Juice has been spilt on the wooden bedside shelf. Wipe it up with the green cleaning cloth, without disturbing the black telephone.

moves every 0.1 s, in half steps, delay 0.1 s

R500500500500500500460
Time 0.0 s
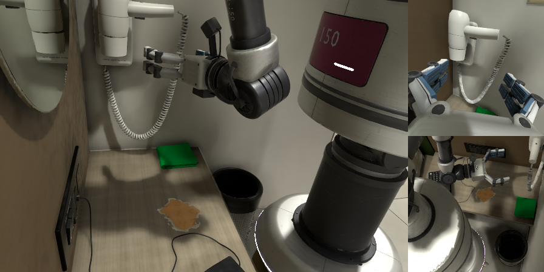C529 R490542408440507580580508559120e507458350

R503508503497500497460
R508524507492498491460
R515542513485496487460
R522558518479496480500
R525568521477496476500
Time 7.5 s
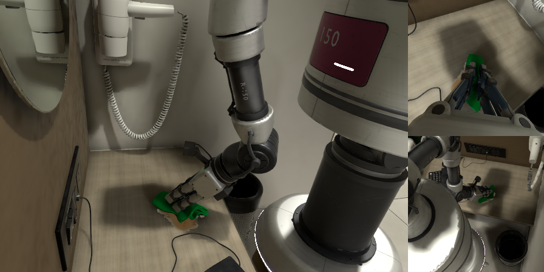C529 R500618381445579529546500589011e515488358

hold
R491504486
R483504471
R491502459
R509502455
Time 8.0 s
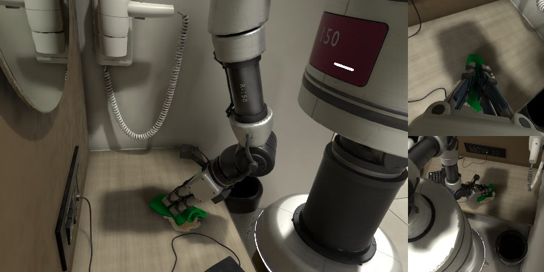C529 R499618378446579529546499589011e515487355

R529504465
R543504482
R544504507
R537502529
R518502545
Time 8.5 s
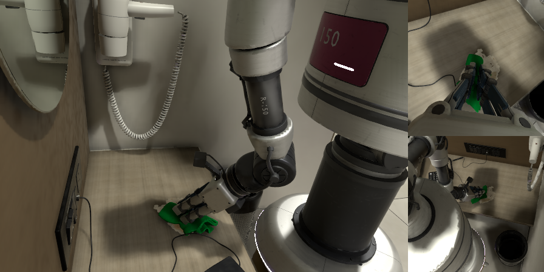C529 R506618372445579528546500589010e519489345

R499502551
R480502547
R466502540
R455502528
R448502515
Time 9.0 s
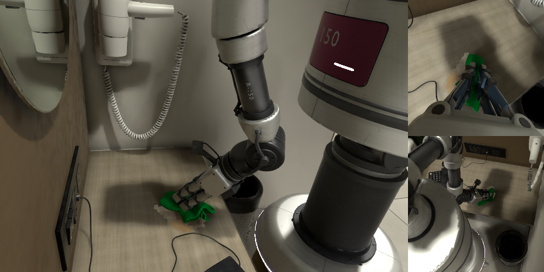C529 R503618384446579528546500589010e515489360

R450502494
R458502474
R473502459
R487502450
R506502450
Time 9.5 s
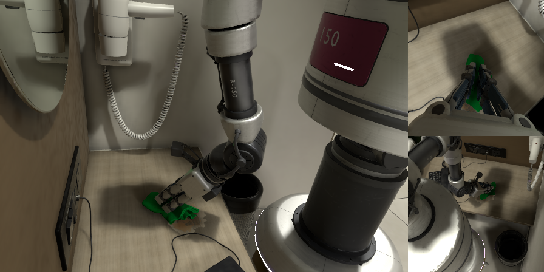C529 R494618379446579529546499589010e514486358

R518502451
R530502459
R539502465
R546502476
R551502489
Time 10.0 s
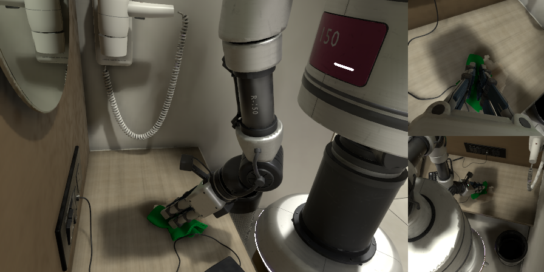C529 R501618368445579528546500589010e519487343

R550502506
R547502520
R534502536
R521502549
R504502554
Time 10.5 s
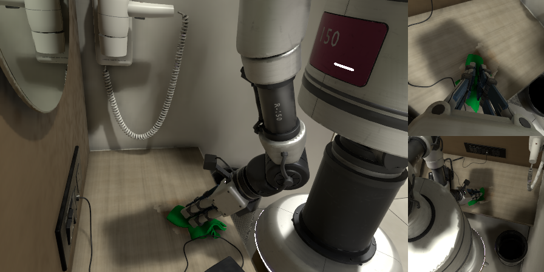C529 R511618370445579528546500589010e522489340

R489502552
R475502546
R464502543
R456502532
R453502518
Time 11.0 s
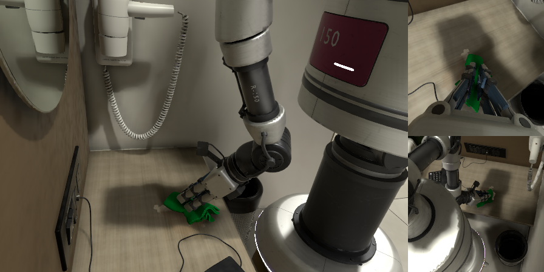C529 R506618383446579528546500589010e515489359

R456502493
R465502473
R484502456
R504502450
R521502455
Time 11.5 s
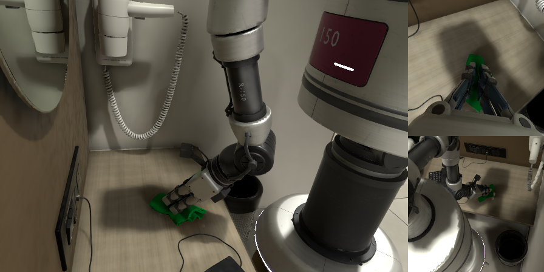C529 R499618378446579529546500589010e515487356

R532502458
R539502465
R546502474
R549502489
R548502506
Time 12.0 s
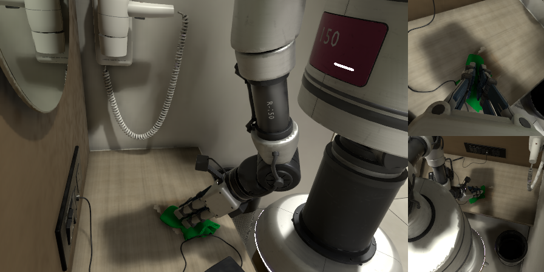C529 R508618369445579528546500589010e521488341

R538502525
R521502540
R500502549
R484502548
R474502540
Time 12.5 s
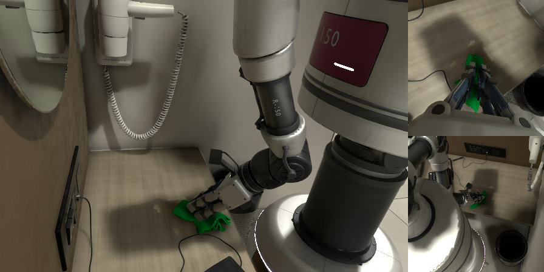C529 R513618377446579528546500589010e520491346

R470502531
R479502517
R489502506
hold
hold
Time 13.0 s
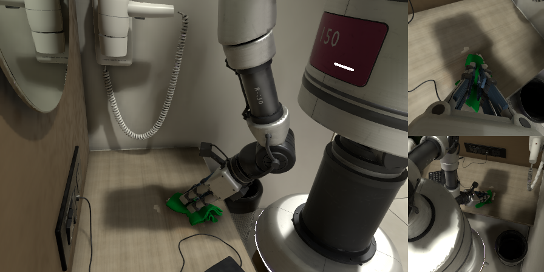C529 R509618382446579528546500589010e516490357

R492502518
R487502534
R478502542
R471502537
R461502529
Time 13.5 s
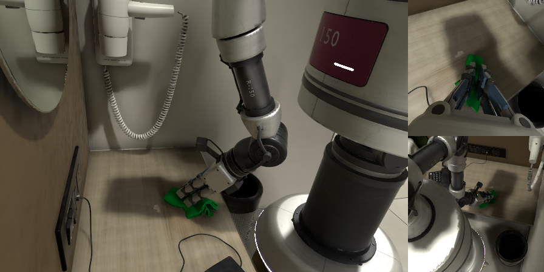C529 R506618388446579528546500589010e514490365

R455502518
R450502507
R452502496
R450502488
R453502480
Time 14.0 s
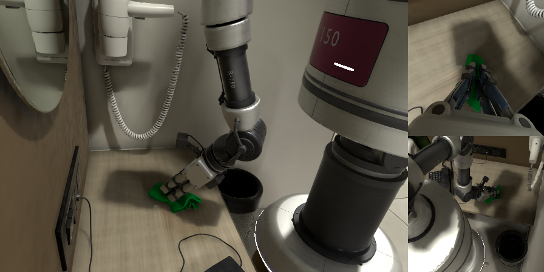C529 R495618390446579528546499589010e512487371

R459500472
R468500466
R481502459
R495502456
R512502459
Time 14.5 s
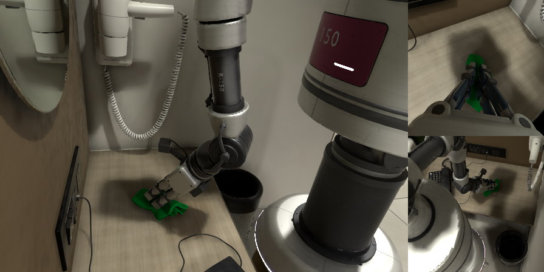C529 R488618383446579529546500589010e513486362

R525502464
R534502470
R540502477
R546502486
R548502494
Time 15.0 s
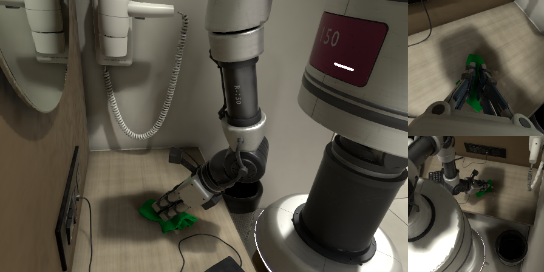C529 R495618373445579528546500589010e516486351

R548502504
R544502513
R538502526
R528502537
R515502542
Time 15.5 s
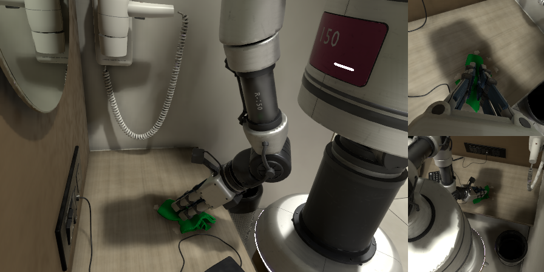C529 R505618376445579528546500589010e518488349

R505502540
R502502526
hold
hold
hold
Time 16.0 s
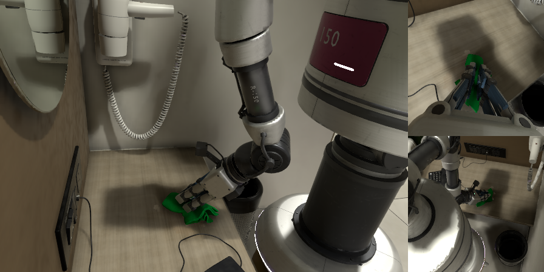C529 R506618382446579528546500589010e516489358

hold
R499502515500504500500
R499502525500510500500
R497502531500512500500
R493504536502512500500
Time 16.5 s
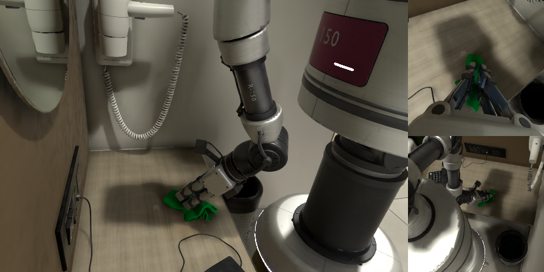C529 R506618385447579530550501587010e515489360

R486504538502508500500
R477502538500506500500
R468502531
R460502523
R457502511
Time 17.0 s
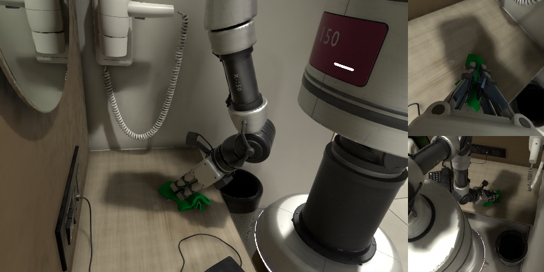C529 R501618393449580533555500584010e513488369

R454502504
R454502496
R453502490
R455502483
R459502480
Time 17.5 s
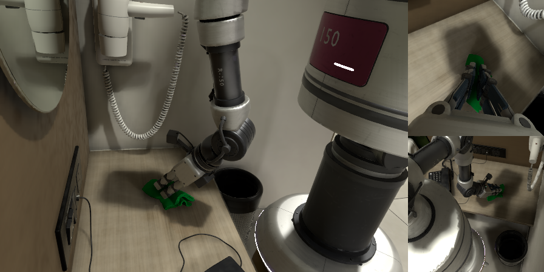C529 R491618392449579534555500584010e512486370

R464502475
R467502470
R476502466
R486502464
R506502470
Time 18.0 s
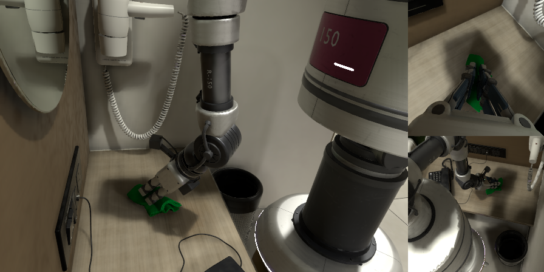C529 R483618385449579534555500584010e512485363

R523502483
R533504501
R537504519
R535504529
R534504536
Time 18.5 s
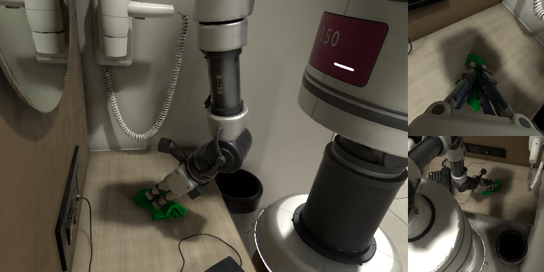C529 R488618383448579533555501584010e513486360

R534502534
R537504531
R538504526
R540502524
R542504522
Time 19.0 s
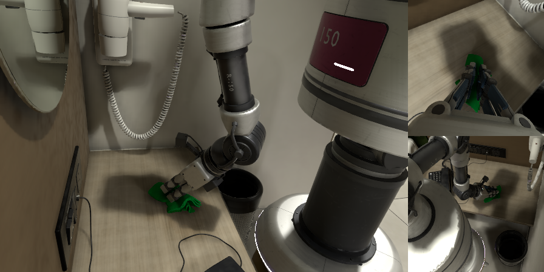C529 R497618390448579533555501584010e513487367

R536504517
R525502511
hold
hold
hold
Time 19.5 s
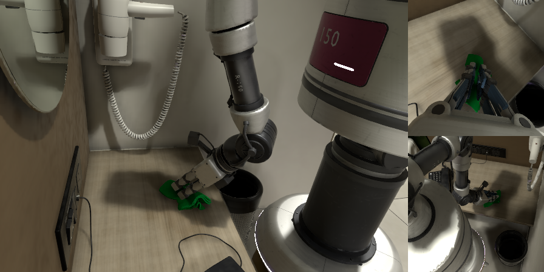C529 R503618393448579533555501584010e513488370

hold
R503484512
R499466523
R492450539500502500500
R487446554500506502500
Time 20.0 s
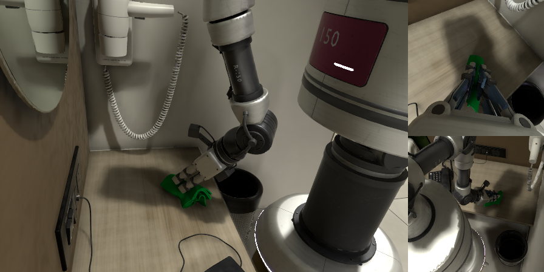C529 R503613396449579533555500584011e511485373

R483458575503512503500
R481476594503518503500
R479492603502522502500
R478498605502524502500
R479504603503524503500
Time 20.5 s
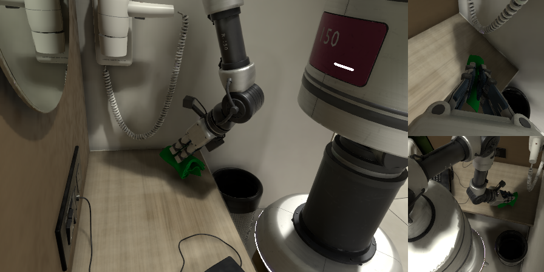C529 R498606418453578541566500575010e510476394

R482512596503522503500
R487530574502516502500
R491544551502510500500
R496548528500506500500
R497538513
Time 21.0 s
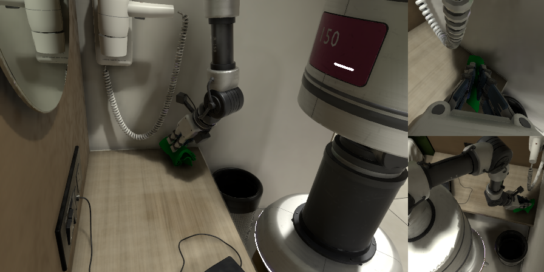C529 R494613439458576549575500566010e516481409

R499522504
R500508500
hold
hold
R500502498500502500540
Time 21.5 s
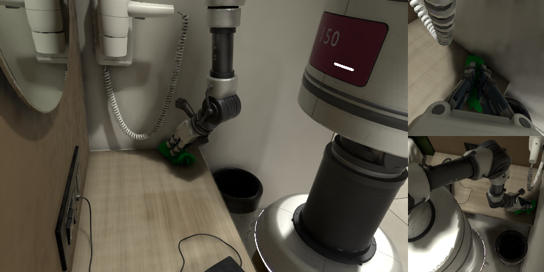C529 R494617440458576549576500565010e519485409

R500502498500502500540
R500500498500500500540
R502496498500500500540
R505482495500500500540
R506468490500500500540
